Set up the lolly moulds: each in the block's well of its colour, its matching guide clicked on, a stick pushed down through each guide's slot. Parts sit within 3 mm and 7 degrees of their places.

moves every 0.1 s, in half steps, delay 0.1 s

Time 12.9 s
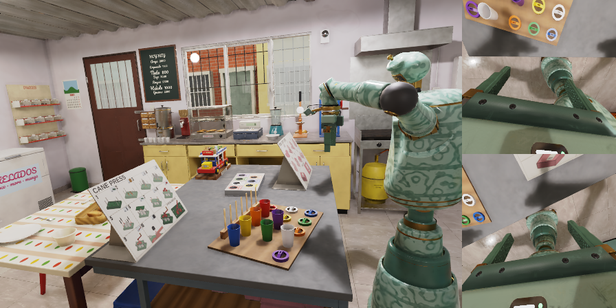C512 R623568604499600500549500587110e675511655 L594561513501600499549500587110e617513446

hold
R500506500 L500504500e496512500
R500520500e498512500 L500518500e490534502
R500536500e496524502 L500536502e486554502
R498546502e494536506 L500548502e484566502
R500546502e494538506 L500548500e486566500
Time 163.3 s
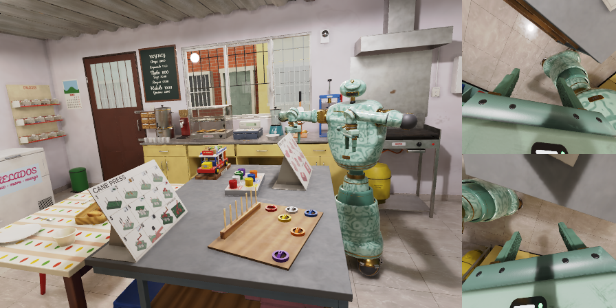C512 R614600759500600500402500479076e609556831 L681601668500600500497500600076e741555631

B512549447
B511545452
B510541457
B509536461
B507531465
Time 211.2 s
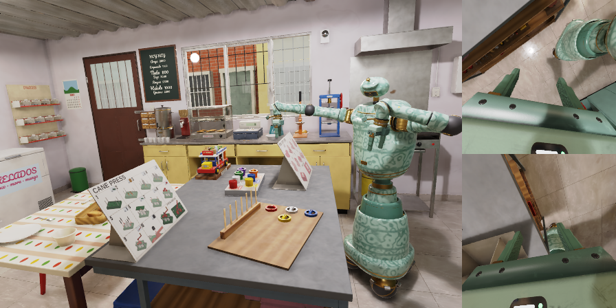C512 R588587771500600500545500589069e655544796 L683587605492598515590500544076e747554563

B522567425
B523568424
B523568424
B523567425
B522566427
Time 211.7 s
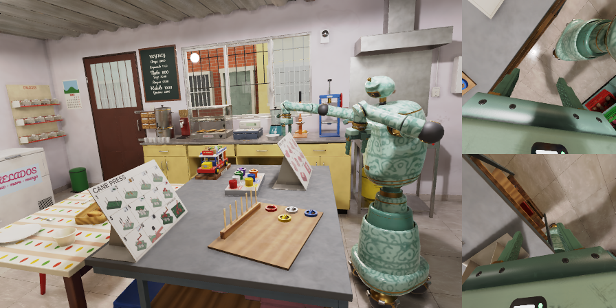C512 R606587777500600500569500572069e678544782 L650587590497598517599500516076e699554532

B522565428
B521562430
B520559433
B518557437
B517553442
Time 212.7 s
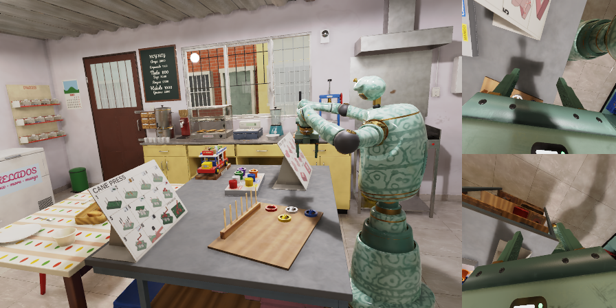C512 R637587774500600500595500532069e703544746 L590587589505598517595500469076e607554514

B507523474
B504517481
B503511488
B501505495
hold
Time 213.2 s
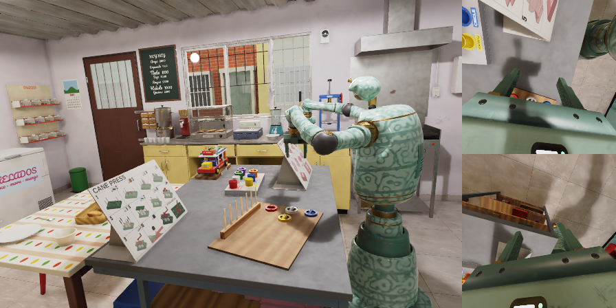C512 R643587773500600500597500524069e706544738 L579587592507598516592500460076e589554516

hold
hold
hold
L500506490498496498500
L501514478496488498500
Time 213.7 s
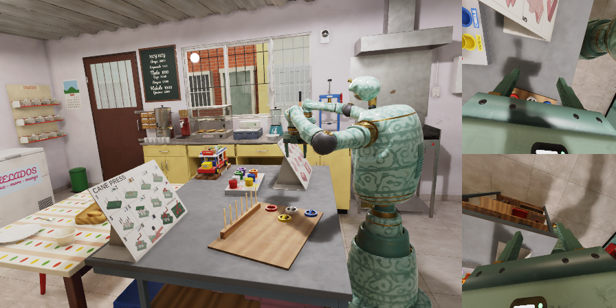C512 R643587773500600500597500523069e706544738 L579587592507598516592500460076e589554516

L501526460492480496500
L502536446488472494500
L502540440486468494500
L500542438486468494500
L500544438484468494500
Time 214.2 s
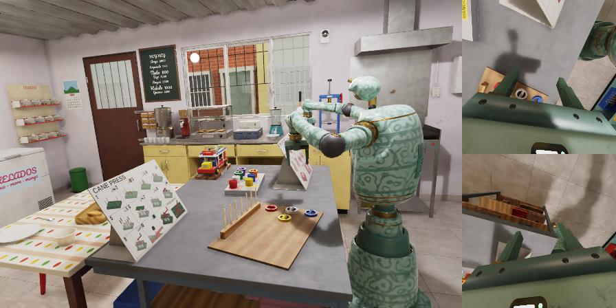C512 R643587773500600500597500524069e706544738 L580594581508599509598494480076e596556509

L500542438484468496500
L502542436484468496500
L502542436484466498500
L500542438484466498500
L500540438484468498500
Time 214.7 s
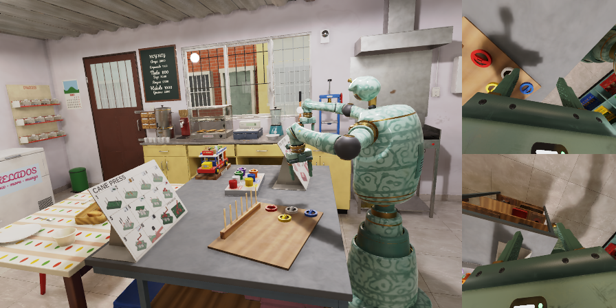C512 R643587773500600500597500523069e706544738 L580607563512599498598488513076e607557501

L500542438484468500500e531504483
L502542438484468502500
L502540438484468502500
L500540438484468502500
L500540438484468502500
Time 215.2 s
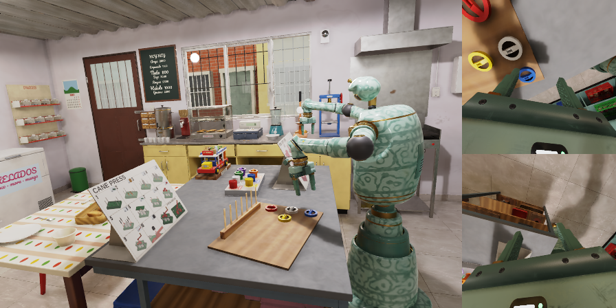C512 R643587773500600500597500524069e706544738 L581618546515598488589492545076e616557496

L502538442484472502500
L501528458488478502500e512506494
L501516474492486502500e510506494
L500508486
L500502496
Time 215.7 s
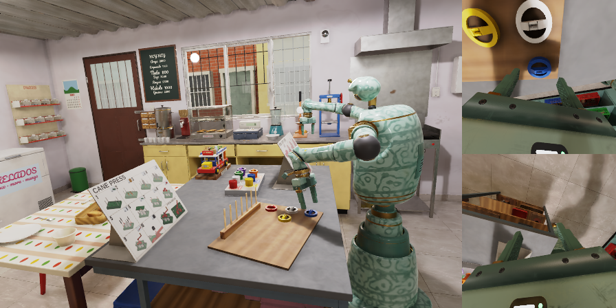C512 R643587773500600500597500523069e706544738 L581627533518596479576500565076e620557494

hold
hold
L496496504502504500500
L490492510506510500500
L482488515510518498500
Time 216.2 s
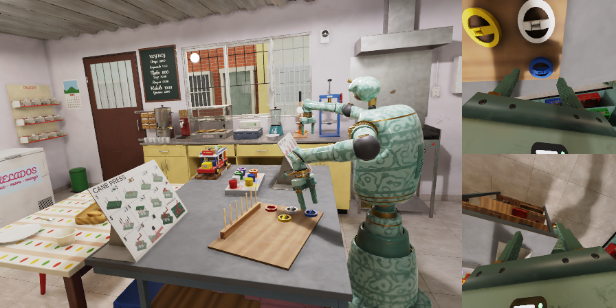C512 R643587773500600500597500523069e706544738 L580627533518596480577499563076e620556495

L475484521514524498500
L471482523516528498500
L471482525516530500500
L469482525516532500500
L469480525516532500500
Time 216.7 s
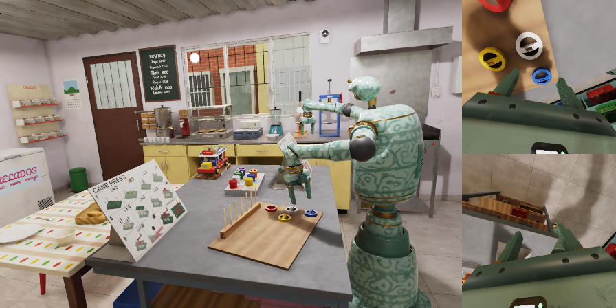C512 R643587773500600500597500523069e706544738 L573623539515598489591491541076e616558496

L469480525516530502500
L469480525516530504500
L471480525516530504500
L471480525516530504500
L471482525514530504500
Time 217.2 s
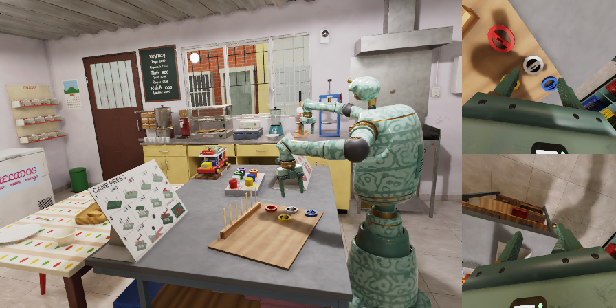C512 R643587773500600500597500523069e706544738 L564618546511599501599489511076e612559498

L469482525514530504500
L469480525514530506500
L471480525514530506500
L471480523514530506500
L473482521512528508500
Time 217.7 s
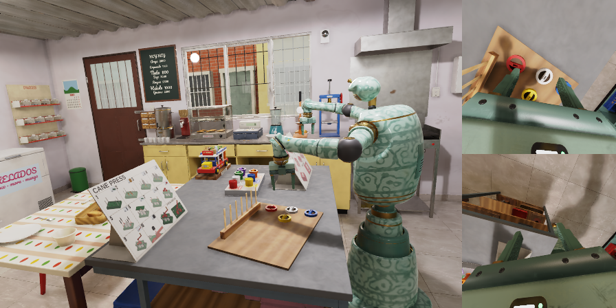C512 R643587773500600500597500523069e706544738 L555613553508599511598494481076e607559501

L479486517510520506500
L488492512506512504500
L496496504504506502500
L500498500
hold
